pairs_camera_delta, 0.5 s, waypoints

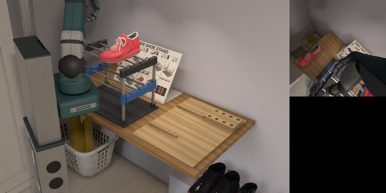R -318 -432 1802, -42 91 -2, 52 26 81, 37, tips 13 4 124, 23 57 125, 6 54 125. Base. Camera 929, 2 -88 -48

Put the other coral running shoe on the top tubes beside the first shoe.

position x=-120 y=-33 z=+97 rotation rx=+3.7 ry=-0.3 rz=+0.6 grip=-1 thumb thumb_x=+0 thumb_y=+0 thumb_z=+0 index index_x=+0 index_y=+0 index_z=+0 middle middle_x=+0 middle_y=+0 middle_z=+0 | base forward=+0 left=+0 turn_left=+0.0
